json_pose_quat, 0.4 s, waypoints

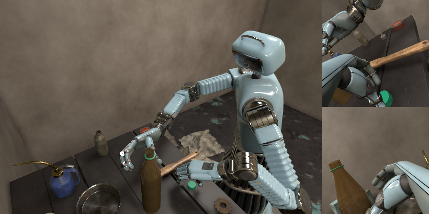R 484 465 176, -54 77 -33, 74 63 24, 94, tips 16 34 126, 25 144 128, 7 145 128, -12 145 123, -27 148 106. L 315 393 40, 0 0 -100, -99 17 0, 48, tips 16 -58 128, 25 -122 127, 6 -124 127, -11 -122 122, -27 -125 106. Camera 322 907 730, 20 -80 -56, -97 -24 1
{"right": {"position": [0.484, 0.465, 0.176], "rotation": [0.474, -0.280, -0.767, -0.328], "gripper": 0.094, "thumb": [0.016, 0.034, 0.126], "index": [0.025, 0.144, 0.128], "middle": [0.007, 0.145, 0.128], "ring": [-0.012, 0.145, 0.123], "little": [-0.027, 0.148, 0.106]}, "left": {"position": [0.315, 0.393, 0.040], "rotation": [0.000, -0.644, 0.765, 0.002], "gripper": 0.048, "thumb": [0.016, -0.058, 0.128], "index": [0.025, -0.122, 0.127], "middle": [0.006, -0.124, 0.127], "ring": [-0.011, -0.122, 0.122], "little": [-0.027, -0.125, 0.106]}}

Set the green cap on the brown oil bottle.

{"right": {"ring": [-0.011, 0.145, 0.123]}, "left": {"position": [0.315, 0.393, 0.019], "rotation": [0.001, -0.644, 0.765, 0.002], "gripper": 0.044, "thumb": [0.016, -0.061, 0.128], "index": [0.025, -0.117, 0.127], "middle": [0.006, -0.118, 0.127], "ring": [-0.011, -0.118, 0.122], "little": [-0.027, -0.122, 0.106]}}
